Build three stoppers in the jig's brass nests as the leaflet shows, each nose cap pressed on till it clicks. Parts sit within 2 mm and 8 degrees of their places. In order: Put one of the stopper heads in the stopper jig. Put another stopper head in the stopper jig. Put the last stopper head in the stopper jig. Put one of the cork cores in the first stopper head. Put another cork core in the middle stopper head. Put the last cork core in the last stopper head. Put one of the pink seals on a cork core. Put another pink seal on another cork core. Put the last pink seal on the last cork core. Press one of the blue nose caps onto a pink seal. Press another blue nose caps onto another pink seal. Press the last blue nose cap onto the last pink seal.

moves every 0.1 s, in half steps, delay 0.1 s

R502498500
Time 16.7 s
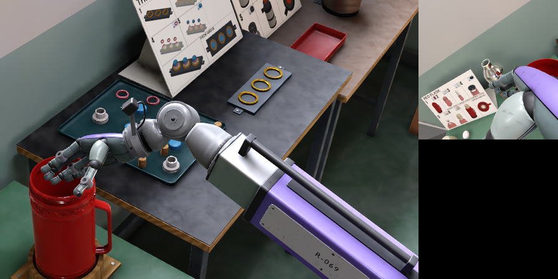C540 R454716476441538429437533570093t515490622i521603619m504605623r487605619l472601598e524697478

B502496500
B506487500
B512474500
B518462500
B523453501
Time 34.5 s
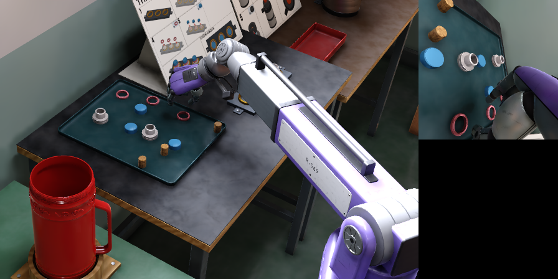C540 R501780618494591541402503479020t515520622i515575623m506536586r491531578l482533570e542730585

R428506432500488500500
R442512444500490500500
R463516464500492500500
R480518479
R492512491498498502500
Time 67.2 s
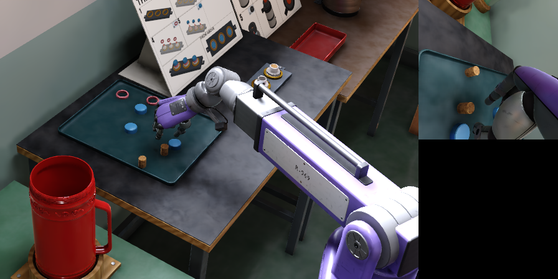C540 R498783589491592538405503470015t515524622i515571623m506536587r492531578l482532570e542733561

hold
hold
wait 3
R500500502
hold
hold
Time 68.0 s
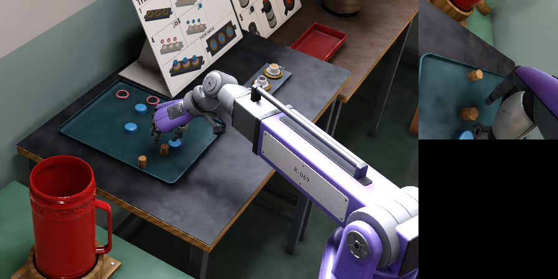C540 R498784589491592537405503469015t515524622i515571623m506536587r492531578l482532570e542733561

R502498500
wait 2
R502512500
R502524500
R502526500
R500520500
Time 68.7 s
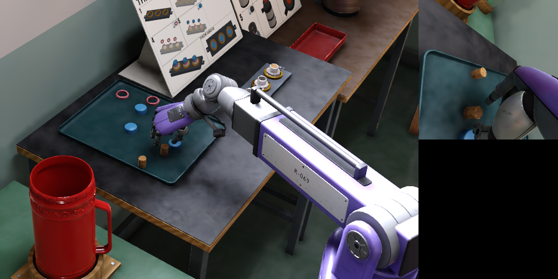C540 R499788589491592537405503469015t515524622i515571623m506536587r492531578l482532570e542736561

R500510500
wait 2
R500500498t500502500i500495500
R500502498t500505500i501491499
Rt500505500i501492499
R502500500t500505500
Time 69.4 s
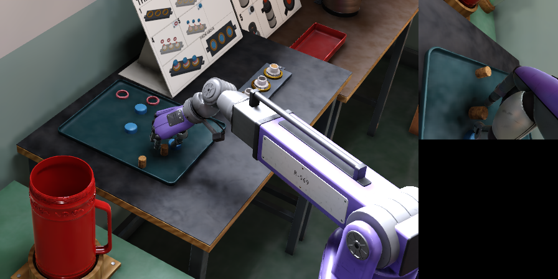C540 R498790589491592537405503469007t515527622i516564622m506536587r492531578l482532570e542738561

Rt500505500i500499500
Rt500505500i500501500
hold
R500498500t500502499
R500490500t501506498i501494499m500499496r500499497l501500498
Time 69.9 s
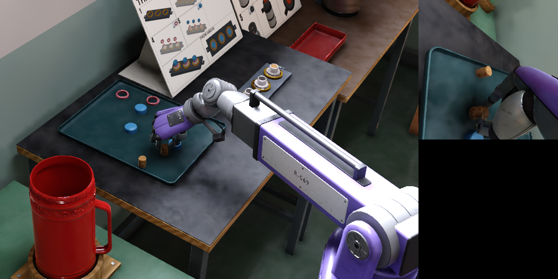C540 R499790589491592537405503469003t515532622i516564623m506536587r492531578l482532570e542738561

R502478502m500498496r500499496l501499496
R510458510500502500500t501508498i501491498m500498496
R519444523502506500500m500498496r500499496l501499496
R539444545500510500500m500498496r500499496l501499496
R556452567500512500500i501493499m500499496r500499496
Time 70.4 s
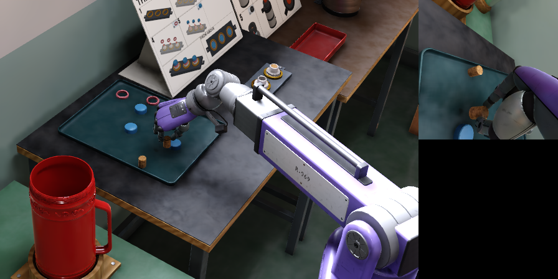C540 R501781592492592538404504472001t515533622i516563622m506534581r492530574l483531565e545730564

R569466582500512500500m500499496r500499496l501500497
R572480586500512500500m501499496r500499496l501500498
R574490588500514500500m501499496r500499496l500500498
R574494590502514500500
R574498590502514500500i501495499m500500497r500500497l500501499
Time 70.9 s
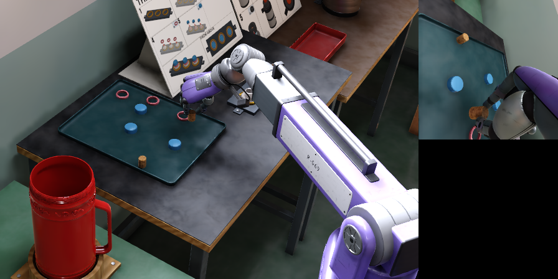C540 R518775613496592538402503482000t515533622i516563622m507532575r492528569l483530560e558726581

R574500590502512500500t500507498m500501499l501501500
R574500588502512500500t500506498i500496499r500501498l501501501
R574498588502514498500i500496499m500500501
R574498588502514498500m500500502r500501499l500500502
R572498588500514500500t501507498i501494499
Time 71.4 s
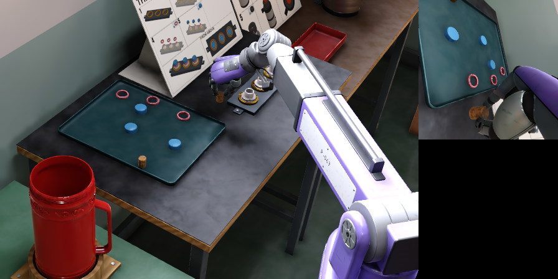C540 R537775635500592539400503493000t515532622i516563622m507533574r492529567l483531559e572726599

R574498588500512500500m499500500
R574498588502512500500t501508498i501493499m500500499r499500498l501500500
R574498588502514498500i500494499m500500498
R572500586502514500500
R563504575502512500500t501507498i500496499
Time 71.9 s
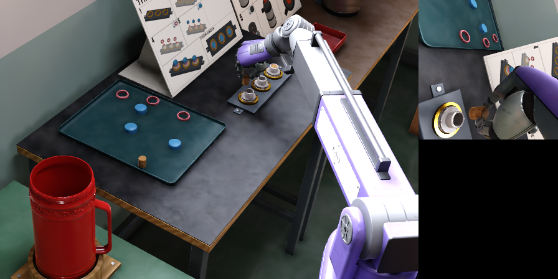C540 R556775658505592538400503505000t515532622i516562622m507533574r492529567l483531559e586726618

R553512561502510500500t501506498m500500501r500500499l501500502
R534516538m500500502r500501500
R518518519t501507498i501493499
R505510505i501492498m500500499r500500498l501500501
R500504500500502500500
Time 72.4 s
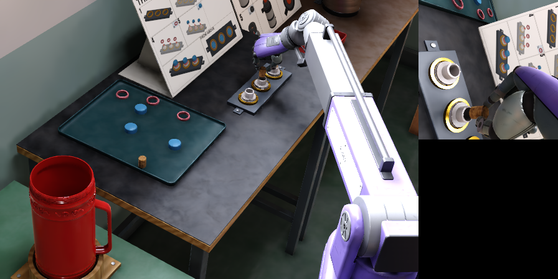C540 R566779670507592538401503510000t515533622i516564622m507533575r492530568l483531560e592729626

Rr500500497l500500499
Ri501493499m500500499
hold
hold
hold
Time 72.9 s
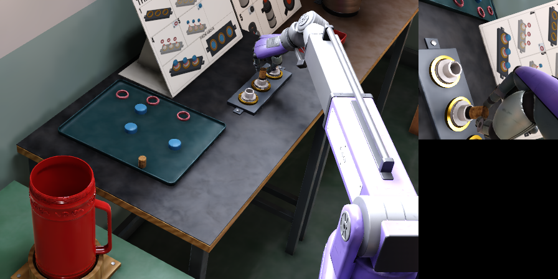C540 R566779670507592538401503511000t515533622i516563622m507533574r492530566l483531559e592729626

R497496496
Rt501507498i500495499l501500501
Rt501506498i500496499m500500501
Rr499500500l501500502
Rt501505498m500500502r499500501l501500503
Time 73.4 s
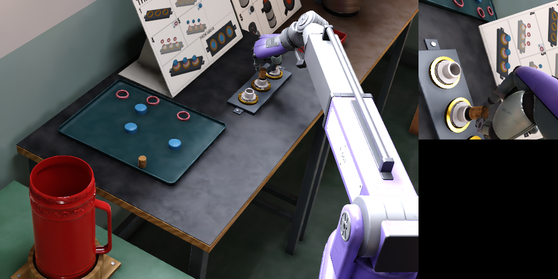C540 R565779669507592538401503511000t515532622i516563622m507533574r492530566l483531559e592729626

Rt501506498
R502500498t501507498i501494499
R502502498t501508498r500500498l501501500
R502506498498500502500i501493499m500500499r500500497
R502508498m500500498l501500499
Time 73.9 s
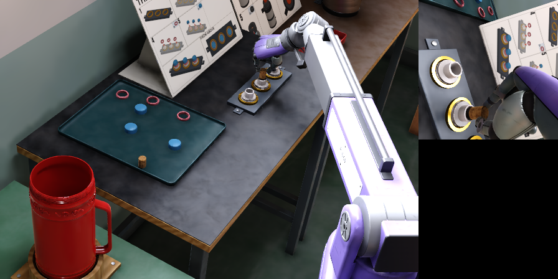C540 R565780669506592538401502511000t515533622i516563622m507533575r492530568l483531560e592730626

R502508500i500494499r500500497
R500508498
R500508498t501507498i500496499r500500499
R500508498t501506498m500500501l501501502
R500506498i500496499m500500502r499500501
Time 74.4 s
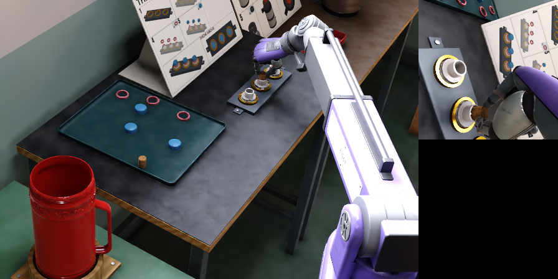C540 R566782669506593537401502511000t515533622i516563622m507533574r492530566l483531559e593732626

R500508498t501507498i501493499
R500508498i501492498m499500500r500500499l501500501
R500508498m500500499r500500498l501500500
R500506498m500500498r500500497l501500499
Ri501493499
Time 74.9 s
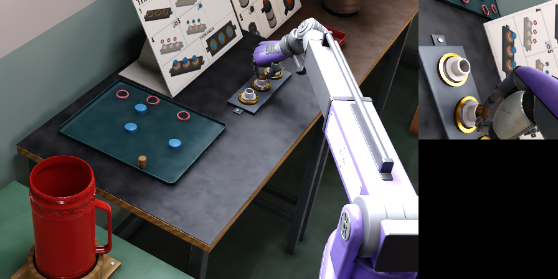C540 R566785669506593537401502511000t515533622i516563622m507533574r492530567l483531559e593734626

hold
hold
hold
Rt501506498i501495499
R500496500t500502500i500499500r500500499
Rt500499500i500501500r500500501l500500501
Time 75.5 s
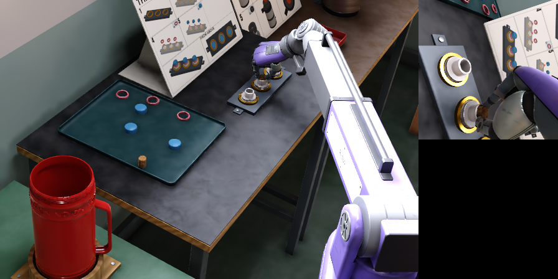C540 R566785669506593537401502511001t515532622i516563622m507533573r492530566l483531559e593734626

Rr499500500l500500501
Ri500501500r500500499l501500500
R499496496t500499500i499501500r500500499l501500500
R497488493t500497499i499503500
R489478488502498500500t500493500i499507501m500501503r500500503l500500502
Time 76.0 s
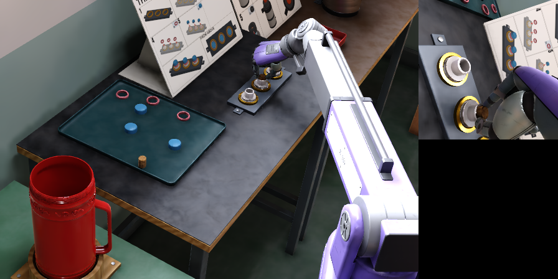C540 R566784669506593537401502511004t515530622i515565623m507533573r492530566l483531559e593734626

R474476468502494500500m500501507r499501507l500501505
R455480448500492500500m500502506r499501507l500501506
R439488426500488500500t500498500m499502505r499501507l500500504
R431494416500486500500m499502507l500500505
R426498410500486500500r500501503l500500505
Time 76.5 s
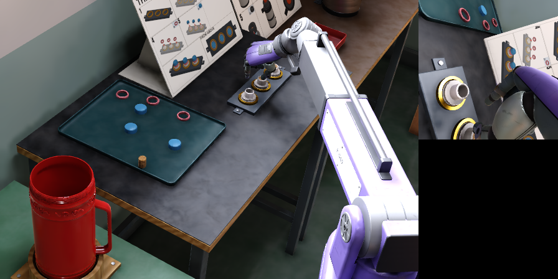C540 R554780656503592538400502503014t515524622i515571623m506535582r491531575l482531565e584731614

R424500411500486500500m500501505r500501502l500501505
R424500411500486500500l500501502
R426498412500486500500r500500501l500501502
R426498412498484500500
R424498411498484500500
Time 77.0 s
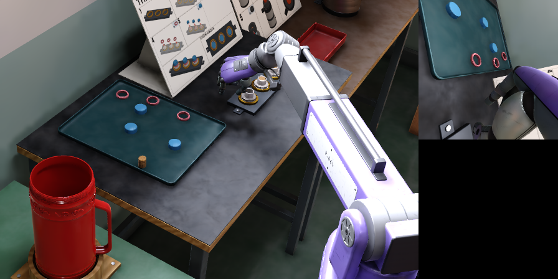C540 R535780634499592539400503491015t515524622i515571623m506536586r491532578l482532570e570730596

R424498411498486500500
R426498412500486500500
R426498410500486500500
R426500410500484500500
R426500410498484500500
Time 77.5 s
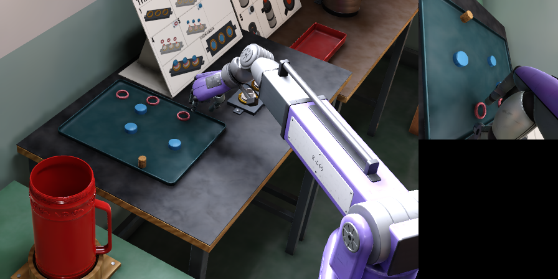C540 R518780614495592539402503480015t515524622i515571623m506536586r491532578l482532570e555730579

R426498412498486502500
R426498414498486502500
R426498412500486500500
R426500412500484500500
R428500414500486500500
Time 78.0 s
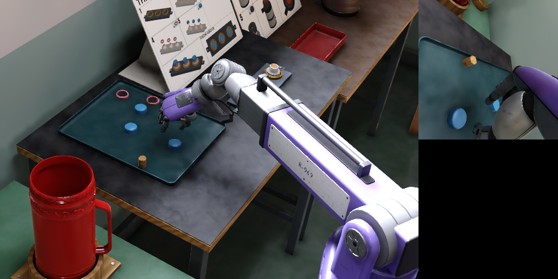C540 R497780589490592538406504466015t515524622i515571623m506536586r491532578l482532570e541730562

R437506425498486500500
R447512437498488500500
R466518460
R482518479500496502500
R495512493
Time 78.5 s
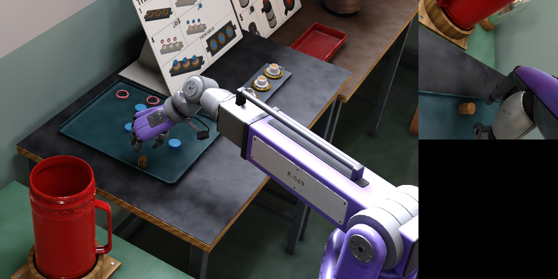C540 R486783576488592537409504459015t515524622i515571623m506536586r491532578l482532570e532733553

hold
hold
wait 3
R502500502
hold
hold
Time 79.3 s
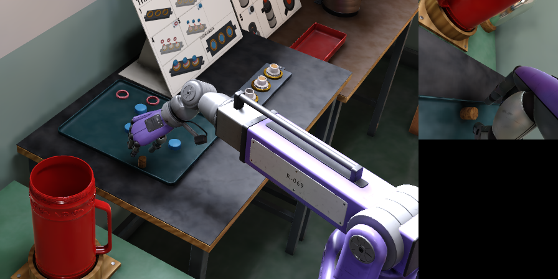C540 R485784576487592537409503459015t515524622i515571623m506536586r491532578l482532570e532734553

hold
R500510500
R500522500
R500526500
R502520500
hold
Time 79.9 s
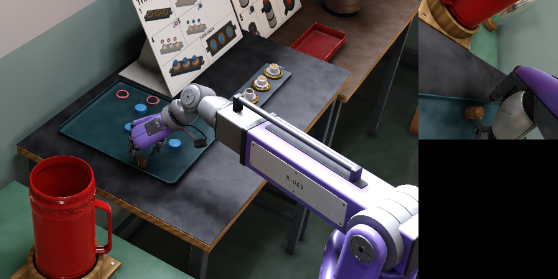C540 R485788576487592537409503459015t515524622i515571623m506536586r491532578l482532570e532737553

hold
hold
R500500500t500504500i501493500
R500502500t500506500i501491499
hold
Rt500505500
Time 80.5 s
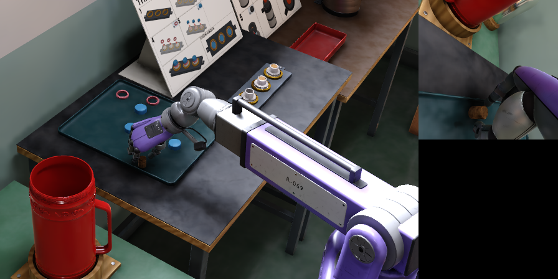C540 R485790576487592537409503459008t515528622i515565623m506536586r491532578l482532570e532738553

Rt500505500i500499500
hold
Rt500503499i500501500r500500499
Rt501505498i501495499m500498496r500499496l501500497
R500490500l502499496
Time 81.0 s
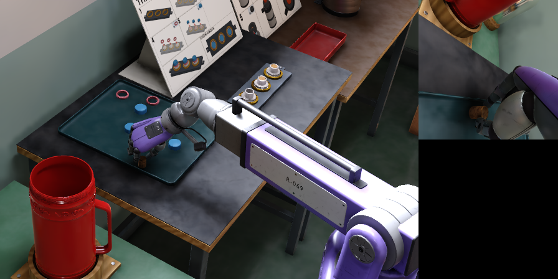C540 R485790576487592537409503459003t515532622i515565623m506536586r491532578l482532570e532738553

R502478502t501507498i501491498m500498496r500499496
R510460508500504500500m500498496r500499496l501499496
R520446521500508500500m500498496r500499496l501499496
R541442543500510500500i501493499m500499496r500499496
R559448564500512500500m500499496r500499496l501500497
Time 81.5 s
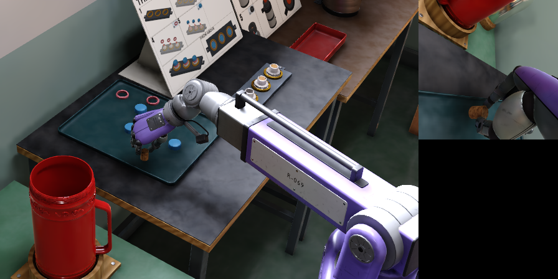C540 R489780580488592537407503463000t515532622i516563622m506533579r492530572l483530563e535730556

R572464578500514500500m500499496r500499496
R577480583500514500500
R578492585500514500500i501494499m500500497r500499496l500501498
R579496584500514500500
R577498583502516498500
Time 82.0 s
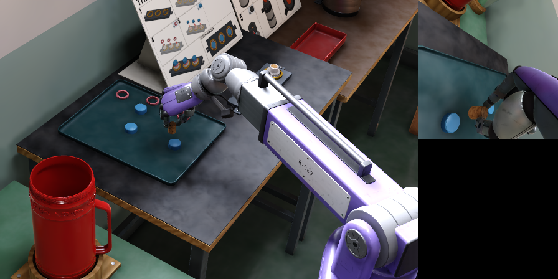C540 R506775599492592538404502472000t515532622i516562622m506532575r492529568l483531560e550726570

R579498584502516498500i500495499r500501498l500500501
R577498583502514500500
R578500585500514500500
R577500583500514500500
R577500583502514498500
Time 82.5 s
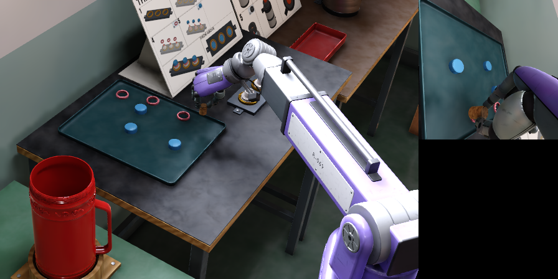C540 R526775620496592538401502485000t515532622i516562622m506533574r492529567l483531559e564726587

R577498583502514498500
R577498583502514500500
R577498583502516500500
R575500581502516500500
R567506573500514498500
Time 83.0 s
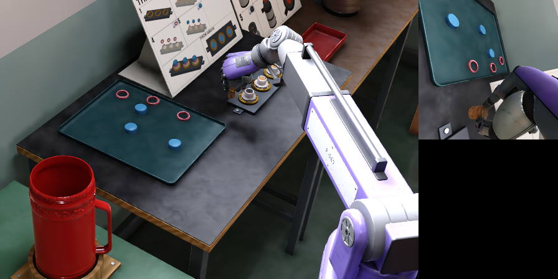C540 R545775641501592539400503497000t515532622i516562622m506533574r492529567l483531559e579726603

R554512559500510498500
R535516536502506500500
R520518519502504500500
hold
R500504500
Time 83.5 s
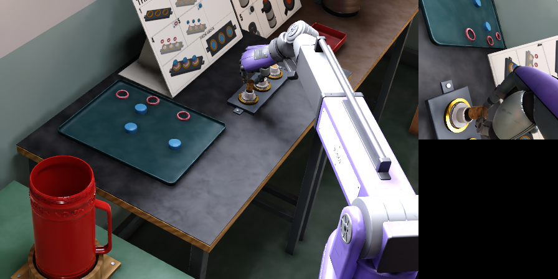C540 R556779652504592538400503504000t515532622i516562622m506533574r492529567l483531559e585729611

hold
hold
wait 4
R500498498500500502500
R500500498503500504500
R502502500503500504500
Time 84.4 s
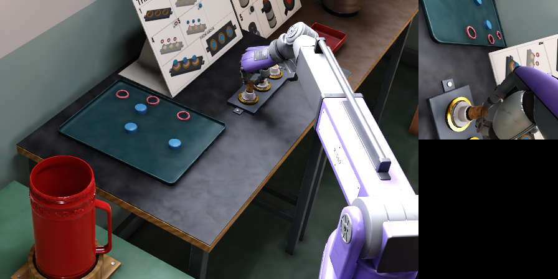C540 R555779652503592539400502504000t515532622i516562622m506533574r492529567l483531559e585730610

R502506500
R500508500500500502500
R500508498
R500508498
R500508498
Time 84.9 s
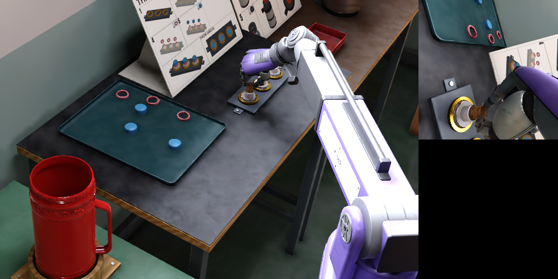C540 R556781652502592539400501504000t515532622i516562622m506533574r492529567l483531559e586732610

R500510500
R500510500
R500510498
R500510498
R500506498
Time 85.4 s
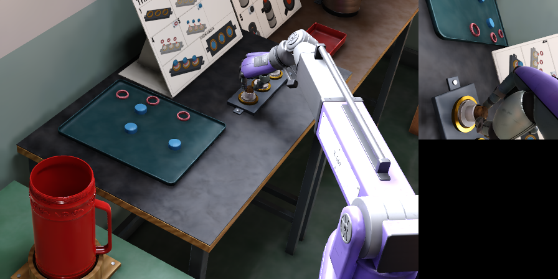C540 R555784652502592539400501504000t515532622i516562622m506533574r492529567l483531559e586734610

hold
hold
Rt500505499i501496499
Rt500502500i500499500r500500499
R500496498t500499500i500501500r500500501l501500500
Rr499500500l500500499
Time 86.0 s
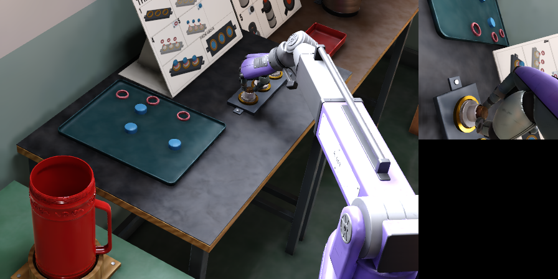C540 R555784652502592539400501504002t515531623i516563622m506533574r492529567l483531559e586735610

Ri500501500r500500499l499500500
Rt500499499i500501500r500500499l500500501
R495488497t500497499i499503500l500500501
R488478492t500493500i499507501m500501503r500500503l500500502
R463476479502496500500t500491500i499509500m500502505r500501507l500501504
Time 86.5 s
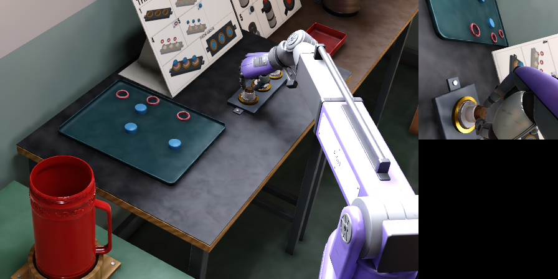C540 R554782652502592540400501504009t515526622i515568623m507533575r492529568l482531560e585733610

R439484467502494500500t500491500i500510500m500502506r499501507l500501508
R416490455502492498500m500502506r499502507
R404496447500490498500m500501503r499501505l500501506
R398498444500490500500m500501503r500501503l500501502
R398498444502490500500m500501503l500501502
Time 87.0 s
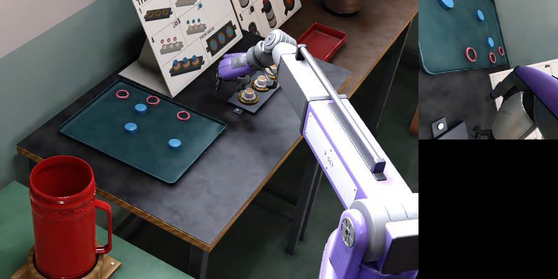C540 R532780640500591541400502496022t515519622i515576623m507535582r491531577l482532568e568731601

R398502444502490500500l500500502
R400508446502490500500m500501503l500500503
R414520456500490500500l500500501
R434528464500492500500m500500502l500500501
R461532477
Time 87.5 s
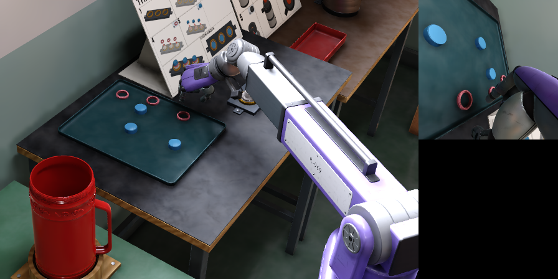C540 R512784630499591541401503489022t515519622i515576623m507536586r491531578l482532570e550734592

R484526489
R495514497500498502500
R500504498
hold
hold
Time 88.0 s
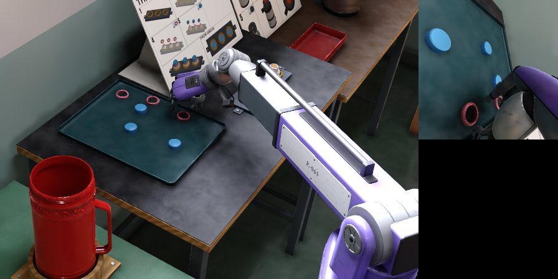C540 R509788628497591541401503488022t515519622i515576623m507536587r491531578l482532570e548737591

hold
hold
hold
R502500500
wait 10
R502510500
R502522500
R502526500
